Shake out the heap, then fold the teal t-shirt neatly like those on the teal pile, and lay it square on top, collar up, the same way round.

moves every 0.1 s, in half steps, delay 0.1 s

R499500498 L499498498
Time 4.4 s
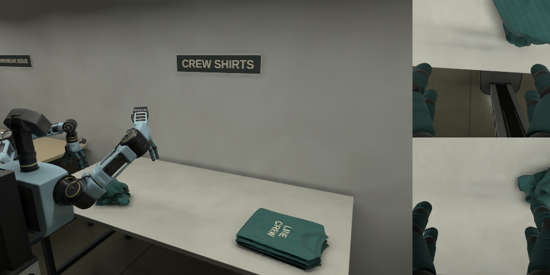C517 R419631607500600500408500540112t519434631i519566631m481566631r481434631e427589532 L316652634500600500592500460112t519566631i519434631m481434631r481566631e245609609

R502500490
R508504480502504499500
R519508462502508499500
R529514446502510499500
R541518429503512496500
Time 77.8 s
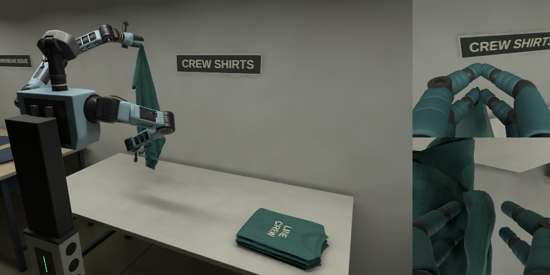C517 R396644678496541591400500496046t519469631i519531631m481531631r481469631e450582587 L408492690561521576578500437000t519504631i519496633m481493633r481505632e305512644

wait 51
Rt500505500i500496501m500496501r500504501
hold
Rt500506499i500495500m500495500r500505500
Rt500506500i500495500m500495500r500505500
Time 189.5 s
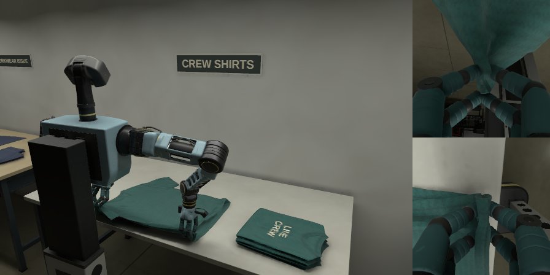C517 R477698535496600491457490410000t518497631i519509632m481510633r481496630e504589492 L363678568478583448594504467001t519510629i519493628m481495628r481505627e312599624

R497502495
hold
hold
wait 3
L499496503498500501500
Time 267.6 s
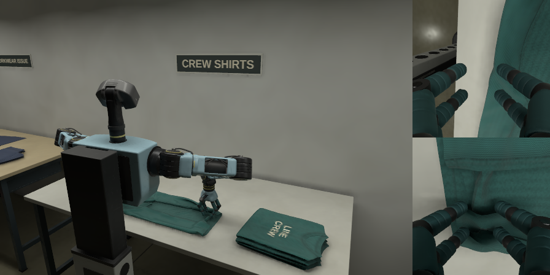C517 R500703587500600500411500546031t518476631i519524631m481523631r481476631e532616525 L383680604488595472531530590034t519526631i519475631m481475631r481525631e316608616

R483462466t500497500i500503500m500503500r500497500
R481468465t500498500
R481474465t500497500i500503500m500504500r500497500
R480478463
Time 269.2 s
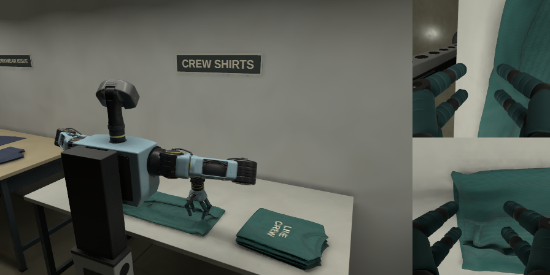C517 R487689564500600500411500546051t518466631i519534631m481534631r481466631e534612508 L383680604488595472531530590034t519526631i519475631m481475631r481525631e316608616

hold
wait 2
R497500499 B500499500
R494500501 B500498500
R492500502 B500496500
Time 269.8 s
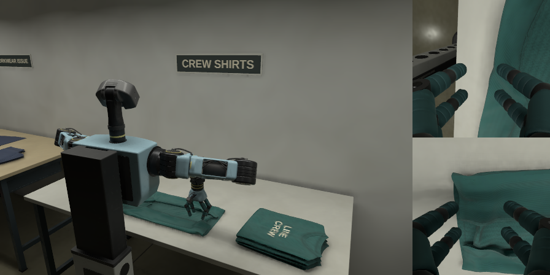C517 R487689564500600500411500546052t518466631i519534631m481534631r481466631e534612508 L383680604488595472531530590034t519526631i519475631m481475631r481525631e316608616

R490500503 B500495500
R487500502 B501494500
R484500503 B501493500
R480498505 B501492500
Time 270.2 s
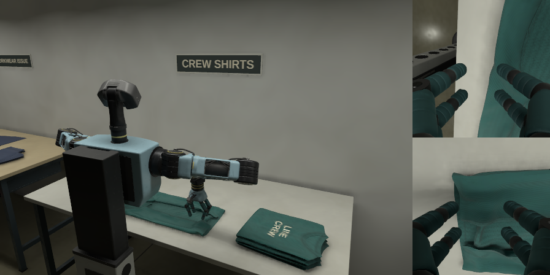C517 R487690564500600500411500546052t518466631i519534631m481534631r481466631e536612509 L385680603488595472531530590034t519526631i519475631m481475631r481525631e318608615

R478498506 B500491500
R478498506 B500490500
R475500508 B501489500
R473500509 B501488500
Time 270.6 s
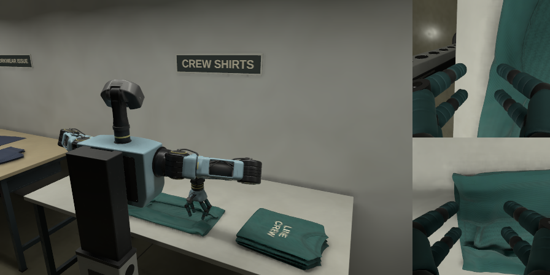C517 R487689563500600500411500546052t518466631i519534631m481534631r481466631e539613512 L389680601488595472531530590034t519526631i519475631m481475631r481525631e321608614

R472500511e499502538 B501488500
R469500510 B501487500
R467498509 B501486500
R465500510 B501485500
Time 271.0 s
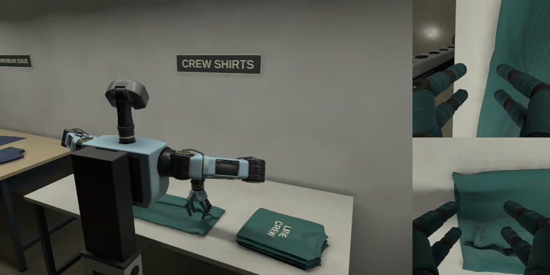C517 R487690564500600500411500546052t518466631i519534631m481534631r481466631e544614516 L394680600488595472531530590034t519526631i519475631m481475631r481525631e326608612

R465498510 B501484500
R463500511 B501484500
R463500511 B501483500
R461500512 B502483500
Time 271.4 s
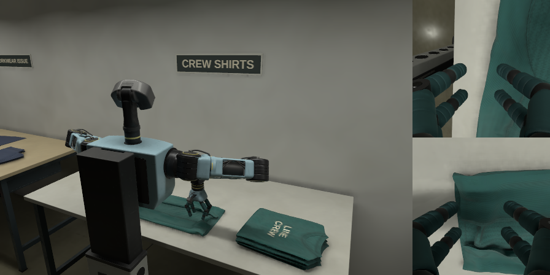C517 R488690563500600500411500546052t518466631i519534631m481534631r481466631e548616522 L400680597488595472531530590034t519526631i519475631m481475631r481525631e332608610

R460498513 B502483501
R460498513 B501483500
R460498513 B501482500
R459500511 B501482500
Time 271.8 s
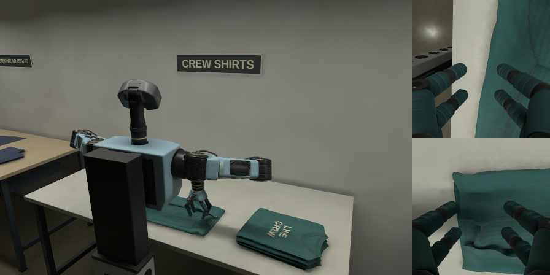C517 R488689564500600500411501546052t518466631i519534631m481534631r481466631e553618528 L407680595488595472531530590034t519526631i519475631m481475631r481525631e339608608

R460500513 B501483500
R460500513e478506546 B501483500
R460498513 B502483500
R461498512 B501483500
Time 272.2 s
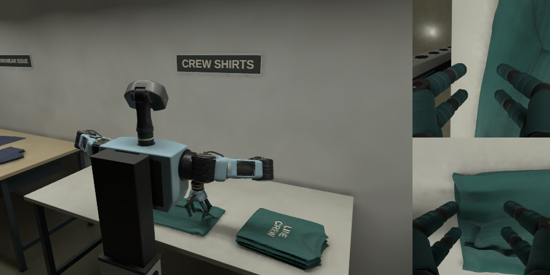C517 R487690564500600500411501546052t518466631i519534631m481534631r481466631e556620533 L414680592488595472531530590034t519526631i519475631m481475631r481525631e346608605

R462498514 B501483500
R463500511 B501484500
R463500511 B501484500
R465500510 B501485500
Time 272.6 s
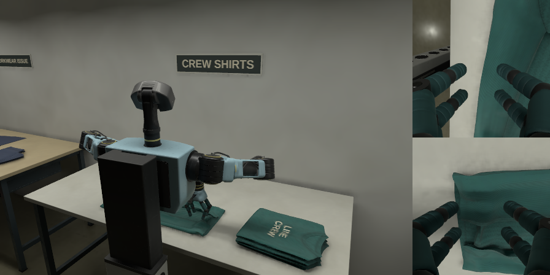C517 R487690564500600500411501546052t518466631i519534631m481534631r481466631e558622538 L421680590488595472531530590034t519526631i519475631m481475631r481525631e353608603

R467498509 B501486501
R469498508 B501487500
R469500510 B501487500
R471500509 B501487500
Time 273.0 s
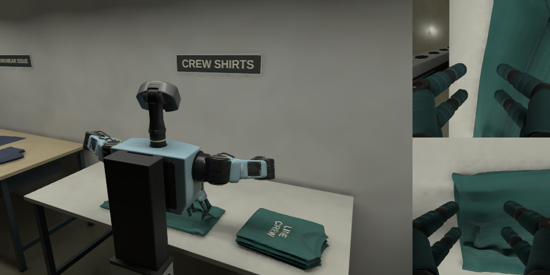C517 R487689564500600500411501546052t518466631i519534631m481534631r481466631e559623541 L426680588488595472531530590034t519526631i519475631m481475631r481525631e358608601

R475500508 B501488500
R476498505 B501490500
R478498506 B501491500
R480500505 B501492500
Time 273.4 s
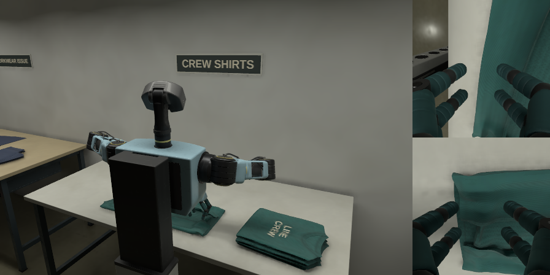C517 R487689564500600500411500545052t518466631i519534631m481534631r481466631e560624543 L431680586488595472531530590034t519526631i519475631m481475631r481525631e363608599

R482500504 B501493500
R486500502 B500494500
R488498503 B500495500
R492498502 B500496500
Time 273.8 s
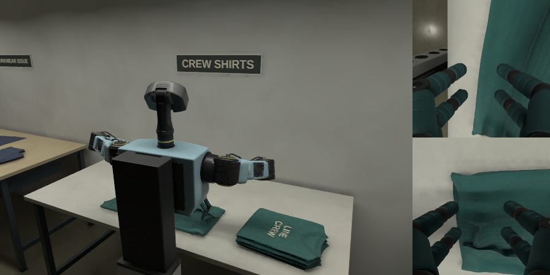C517 R487690564500600500411500545052t518466631i519534631m481534631r481466631e560625544 L434680586488595472531530590034t519526631i519475631m481475631r481525631e366608598

R494498501
B500499500
hold
R499500498
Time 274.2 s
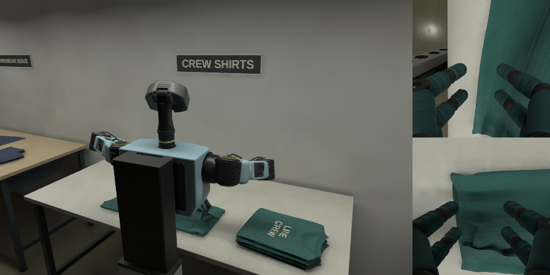C517 R487689564500600500411500545052t518466631i519534631m481534631r481466631e560625545 L434680585488595472531530590034t519526631i519475631m481475631r481525631e367608597

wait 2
L507498501502504499500
L514498506501510497500i500499500m500499500r500501500
R501500497 L526500512502516495500
R500502496 L535500517502522495500t500501500i500498500
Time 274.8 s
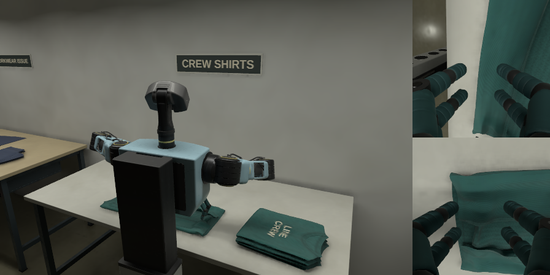C517 R486690564500600500411500545052t518466631i519534631m481534631r481466631e560625545 L435680586488595473533530589035t519526631i519475631m481475631r481525631e368608598

L544500521503528492500m500499500r500501500
R500502496 L550498525503534492500t500502500m500498500r500501500
R500502496 L554498525505536491500
R497502495 L555498522505536491500i500499500r500502500
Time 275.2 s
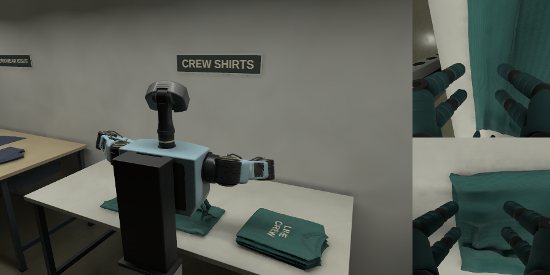C517 R486690564500600500411500545052t518466631i519534631m481534631r481466631e560626545 L442680590487596476548527583037t519527631i519473631m481474631r481526631e375609603

R497502495 L554500520506536488500
L554500520504536489500t500501500i500498500m500499500r500502500
R500502496 L553500519504536489500
R500502496 L553500519504536489500t500501500m500498500
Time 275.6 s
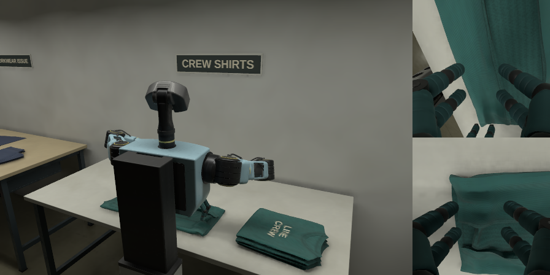C517 R486690563500600500411500545052t518466631i519534631m481534631r481466631e559626545 L451680594488597481567523571039t519528631i519473631m481472631r481528631e384609607

R500504496 L553500517506536488500t500501500r500501500
R497502495 L553500517506536488500t500502500i500498500r500501500
R497502495 L553500512504536489500t500501500
L553500512504534489500t500501500m500499500r500502500
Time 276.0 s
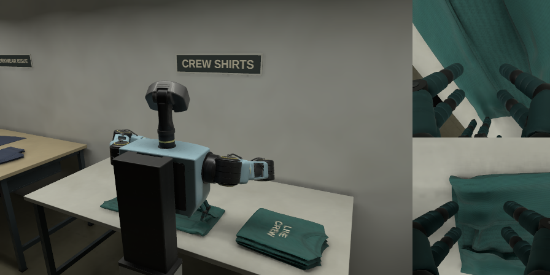C517 R486691563500600500411500545052t518466631i519534631m481534631r481466631e559626545 L461680598490598485582517555042t519529631i519471631m481471631r481529631e392609609

R498502496 L554500510504534489500t500501500e544498508
R498502496 L554500510506536488500i500499500m500498500e541494507
R498502496 L552500506506536488500t500501500
R500502496 L552502506505536491500t500501500i500498500r500501500
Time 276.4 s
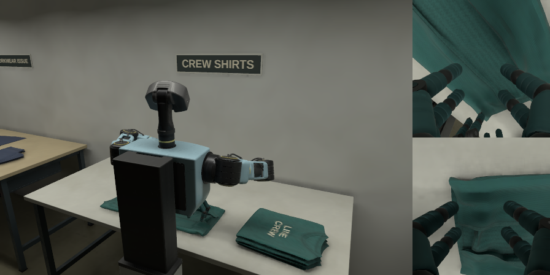C517 R486691563500600500411500545052t518466631i519534631m481534631r481466631e559627545 L470680601493599489593511536044t519530631i519470631m481470631r481530631e400609611

R498502496 L551502504505536491500t500501500
R498502496 L551504504504536494500t500502500m500499500r500502500
R498502496 L552508502504536494500t500501500
R498502496 L551512500504536494500t500501500i500499500m500498500
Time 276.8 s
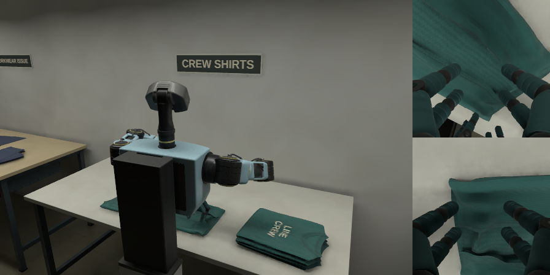C517 R485692562500600500411500545052t518466631i519534631m481534631r481466631e559627545 L479681602496600492599506515047t519531631i519469631m481469631r481531631e407610612

R497502495 L552516497505538496500t500501500
R497502495 L552520497505538496500i500499500r500501500
L554522496505538496500i500499500
R498502496 L554526496505536496500t500501500i500498500m500499500r500502500
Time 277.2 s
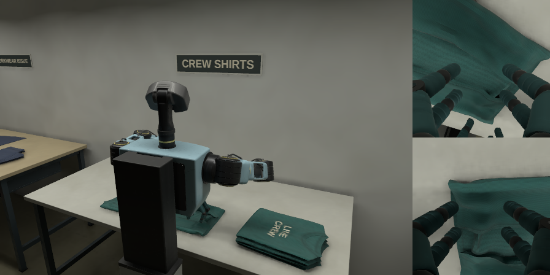C517 R485692562500600500411500545052t518466631i519534631m481534631r481466631e559627545 L489684602496600495600503492048t519532631i519468631m481468631r481532631e416611611

R498502496 L553528495505536496500r500501500
R498504496 L552530493504536494500t500501500m500499500r500501500
L549528492504534494500m500499500r500501500
R498502496 L542526491505530496500
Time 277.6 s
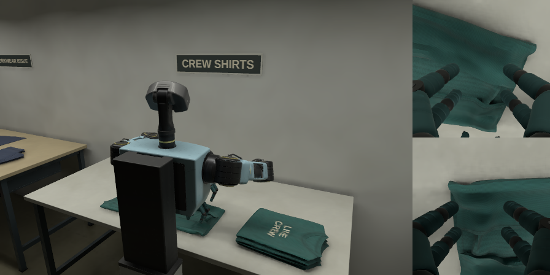C517 R485693561500600500411500545052t518466631i519534631m481534631r481466631e559628545 L498689602498600498596502471051t519533631i519467631m481467631r481533631e426614609

L532520493505524496500
R498500496 L523514493503518496500
L513508496
hold
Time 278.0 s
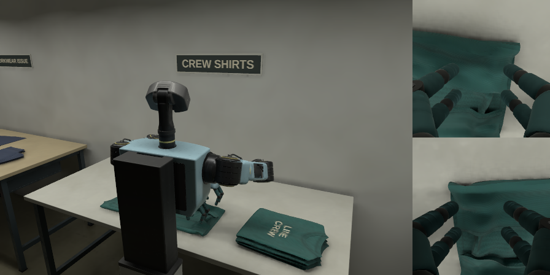C517 R485693561500600500411500545052t518466631i519534631m481534631r481466631e558628545 L505693601499600500590501456051t519533631i519466631m481467631r481534631e432616607

hold
hold
R499506498 L499504498
R499512498 L499510498
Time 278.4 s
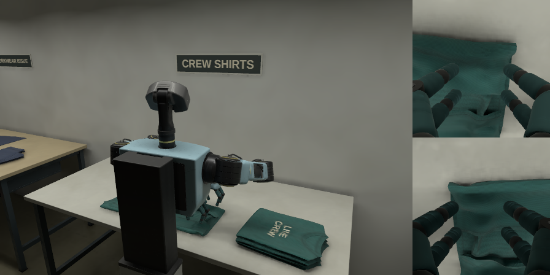C517 R485693561500600500411500545052t518466631i519534631m481534631r481466631e558628545 L506693601500600500589500454051t519533631i519466631m481467631r481534631e432617607

R499522498 L499520498
R500528496 L501528497
R500536496 L502536499502500499500
R501540497 L502540499
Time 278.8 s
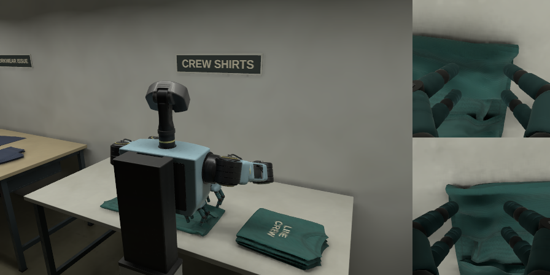C517 R485697561500600500411500545052t518466631i519534631m481534631r481466631e558629545 L506697601500600500589500454051t519533631i519466631m481467631r481534631e433618606

R500542496 L502540499
R500538496 L502536499
R500528496 L501528497
R499520498 L499520498
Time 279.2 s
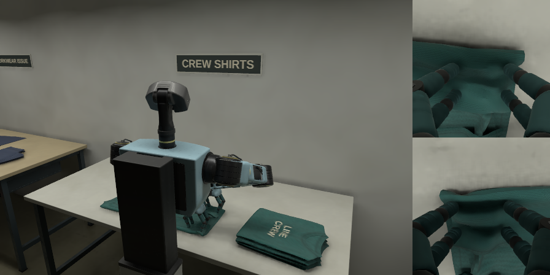C517 R485704560500600500411500545052t518466631i519534631m481534631r481466631e557633543 L506704601500600500589500454051t519533631i519466631m481467631r481534631e435622605

R499512498 L499510498
hold
hold
hold
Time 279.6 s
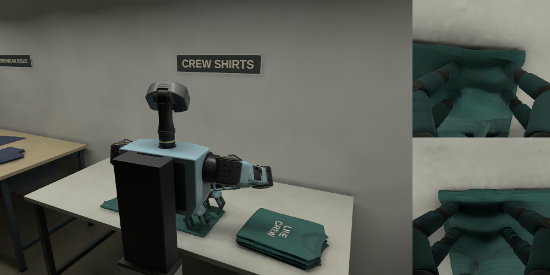C517 R485706560500600500411500545052t518466631i519534631m481534631r481466631e557634543 L507706601500600500589500454051t519533631i519466631m481467631r481534631e435623604

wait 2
L497500499
R499500498 L497502499
R499504498 L499504498
L499506498
R499506498 L499508498
R499506498 L499508498
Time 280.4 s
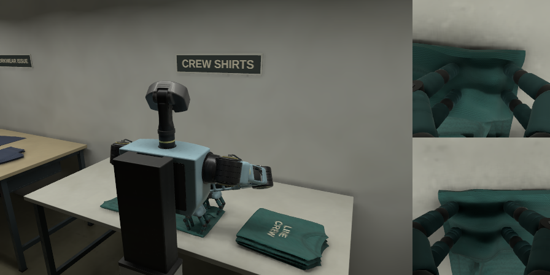C517 R485707560500600500411500545052t518466631i519534631m481534631r481466631e557634543 L507707601500600500589500454051t519533631i519466631m481467631r481534631e435624604

R499506498 L499506498
R499506498 L499506498
Rt500501500i500499500m500499500r500501500 Lt500499500i500501500m500501500r500499500
Rt500507499i500490499m500490499r500510499 Lt500494499i500509499m500509499r500491499
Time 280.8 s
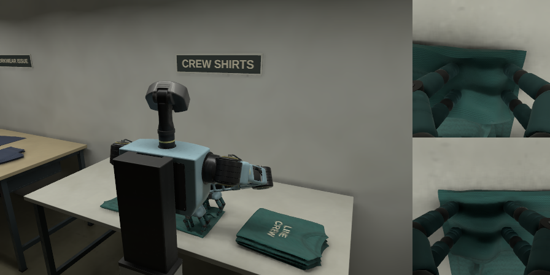C517 R485708560500600500411500545052t518466631i519534631m481534631r481466631e557634543 L507708601500600501589500454051t519533631i519466631m481466631r481534631e436624603

R500504500t500512497i500482496m500481496r500519496 Lt500489498i500517497m500517497r500483497
R500506500t500515496i500477494m500477494r500523494 Lt500486497i500521495m500521495r500480495
Rt500510498i500485496m500485496r500515496 Lt500491498i500514497m500514497r500487497
Rt500505500i500494499m500494499r500505499 Lt500495500i500507500m500506500r500495500
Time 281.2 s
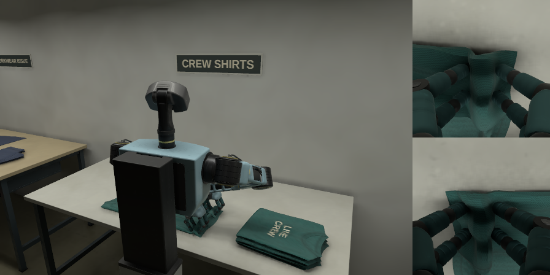C517 R485708561500600500411500545028t518477629i519521629m481519629r481480629e557634543 L506708601500600501589500455030t519524629i519478629m481479629r481521629e436624603

Rt500501502i500501502m500501502r500499502 L499502498i500500501m500500501r500500501
R499502498i500502503m500503503r500497503 Li500499502m500499502r500502502
R499504498t500499501i500503502m500503502r500497502 L499504498t500500501i500498501m500498501
R499506498t500500501i500502502r500497502 Lm500498502r500502501
L499506498t500501501i500498501
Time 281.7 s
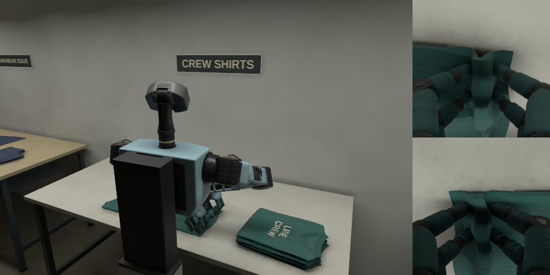C517 R485708561500600500411500545019t518481630i519516629m481516629r481485629e557635543 L507708601500600501589500454021t519520630i519483629m481483629r481518630e436624603

Rt500497501i500505502m500505502r500495502 Lt500503501i500495502m500495502r500504501
Rt500493501i500510502m500510502r500490502 Lt500507501i500491502m500491502r500508501
R499506498t500490501i500513502m500513502r500487502 Lt500509501i500488502m500488502r500510501
Rt500490501i500513502m500514502r500486502 L497504499t500509501i500488502m500487502r500509501
R500504500t500491500i500512501m500513501r500487501 Lt500507500i500489501m500487502r500508501
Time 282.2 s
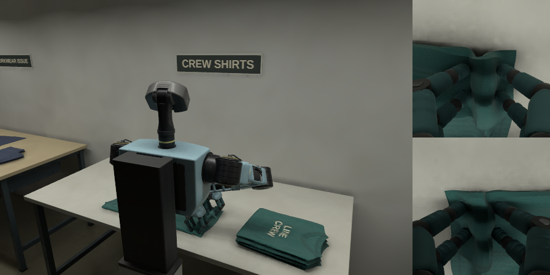C517 R485708560500600500411500545031t518475631i519522630m481522630r481478630e557635543 L507708601500600501589500454033t519526631i519477630m481479630r481525631e436624603

Rt500494500i500511501m500511501r500489501 Lt500505500i500490501m500488502r500506501
R500506500t500495501i500509501m500509501r500490501 Li500491501m500489501r500505500
Rt500499501i500503501m500503501r500496501 Lt500501500i500497501m500496501r500501500
Rt500509498i500486497m500486497r500514497 Lt500492498i500513498m500512498r500487497
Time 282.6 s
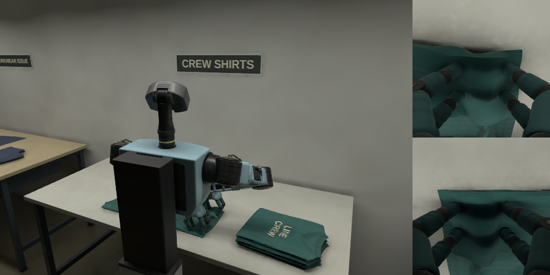C517 R485708560500600500411500545047t518468631i519531631m481531631r481469631e557634543 L507708601500600501589500454047t519532631i519469631m481470631r481532631e436624603

R499504498t500520494i500469490m500470490r500531490 Lt500481496i500528492m500528492r500471492
Rt500529490i500458481m500458481r500542481 Lt500473491i500540483m500540483r500460483
R499504498i500469485m500469485r500531485 Lt500478492i500532485r500468485
Rt500510498i500487496m500485495r500515495 Lt500488496i500516494m500517493r500483493
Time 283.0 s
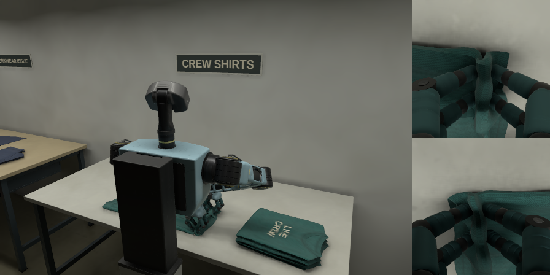C517 R485708561500600500411500545004t518486626i519507624m481510625r481490625e557635543 L506709601500600500589500455007t519515627i519492625m481491626r481511627e436625603

R499502498t500504501i500495500m500492499r500509499 Lt500494499i500506499m500509498r500490497
R499504498t500501502i500499502m500496501r500505501 L499502498t500497501i500502501m500504500r500495500
Rt500500501i500500502m500498501r500503501 L499504498t500499501i500500502m500502501r500497500
Rt500500501i500501502m500499501r500501501 L499506498t500500501i500498502m500500501r500499501
